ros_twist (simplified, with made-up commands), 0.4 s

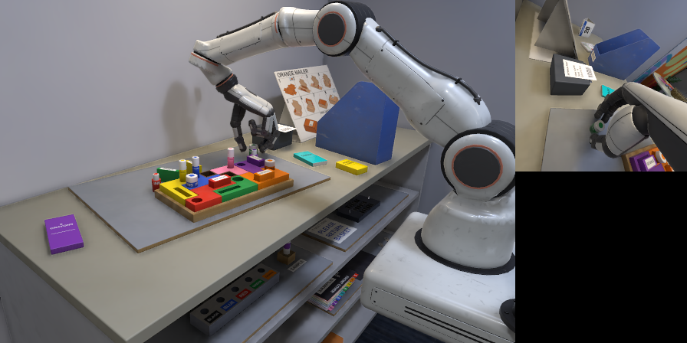R 679 -175 798, 0 0 -100, -71 -71 0, 36, tips 21 37 176, 34 95 178, 9 95 178, -14 57 94, -30 55 85. Base. Camera 13 748 1158, 53 -76 -36, -81 -58 3

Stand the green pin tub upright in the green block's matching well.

twist: {linear: {x: 0.000, y: 0.000, z: 0.002}, angular: {x: 0.00, y: 0.00, z: 0.00}}
gripper: {position: 0.027}
thumb: {thumb_x: 0.000, thumb_y: 0.010, thumb_z: 0.000}
index: {index_x: 0.000, index_y: -0.012, index_z: 0.000}
middle: {middle_x: 0.000, middle_y: -0.013, middle_z: 0.000}
ring: {ring_x: 0.000, ring_y: 0.000, ring_z: 0.000}
little: {little_x: 0.000, little_y: 0.000, little_z: 0.000}
cmd_vel: {linear: {x: 0.000, y: 0.000}, angular: {z: 0.000}}
